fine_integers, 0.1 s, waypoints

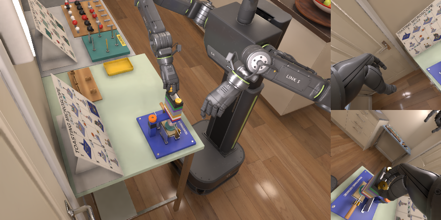R 408 8 247, 0 -2 -100, 18 98 -2, 19, tips 13 23 104, 21 54 105, 5 54 105, -8 34 51, -18 33 46. L 471 280 420, 0 0 -100, -100 4 0, 33, tips 13 -8 105, 12 -70 105, 5 -37 62, -9 -34 56, -18 -33 50. Base. Camera 926 605 1046, -41 -50 -76, -81 58 6
40779,752,24657,2837,31286,-293,1853,1279,2317,10400,2071,5429,10512,511,5431,10503,-824,3388,5085,-1786,3317,4633,47061,28003,41980,21731,-22645,0,3292,1297,-791,10450,1237,-7017,10529,549,-3670,6207,-860,-3368,5574,-1820,-3250,4993,0,0,0

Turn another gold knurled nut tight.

40720,790,24702,12774,28751,-99,448,1364,3741,9958,1898,4695,10254,489,4771,10294,-824,3388,4885,-1786,3417,4433,47178,28043,41932,21736,-22647,-14,3265,1288,-832,10448,1238,-7031,10530,550,-3671,6217,-862,-3371,5587,-1738,-3234,4928,19,-17,3
